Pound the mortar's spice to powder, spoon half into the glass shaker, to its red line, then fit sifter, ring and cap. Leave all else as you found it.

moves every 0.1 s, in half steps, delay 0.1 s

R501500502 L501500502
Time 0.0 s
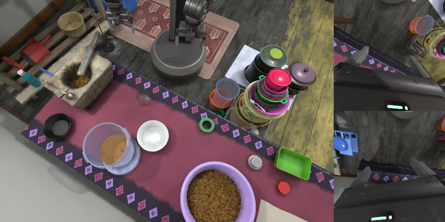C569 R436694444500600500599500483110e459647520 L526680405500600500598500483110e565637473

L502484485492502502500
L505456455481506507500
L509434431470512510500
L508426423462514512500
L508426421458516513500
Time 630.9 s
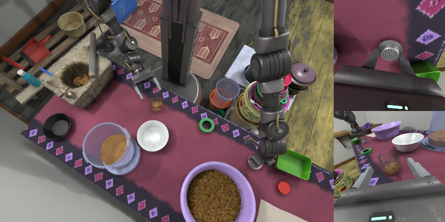C569 R479710351549521415413500450096e419642436 L608724265513597478587500550047e585625338

L500500500500500500490
L500500500500500500490
L500500500500500500490
hold
hold
hold
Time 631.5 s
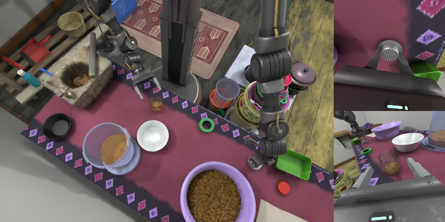C569 R479710351549521415413500450096e419642436 L608724265513597478586500550046e585625337

hold
L500470500
L500442500
L501422502
L501426504
L501450502
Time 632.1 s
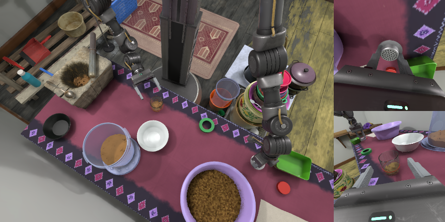C569 R479710351549521415413500450096e419642436 L608715265513597478587500550046e586630346

hold
hold
hold
hold
L469488523500502500500
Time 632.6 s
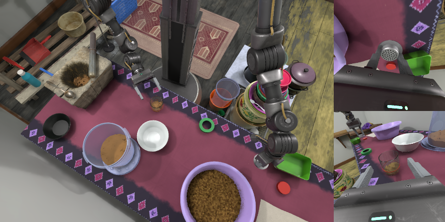C569 R479710351549521415413500450096e419642436 L608709265513597478587500550046e586631349

L435478544500504500500
L402470568500506500500
L390464575500508500500
L381464582501508502500
L379466580501510502500
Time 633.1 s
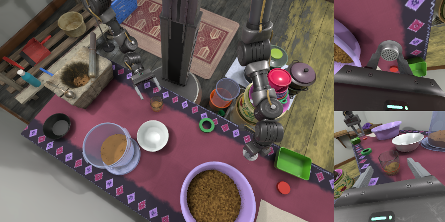C569 R479710351549521415413500450096e419642436 L592704276513597477588500547046e580639365

L378472578501510502500
L376474577502512499500
L373478575502512499500
L371480574500512500500
L371484574501514502500
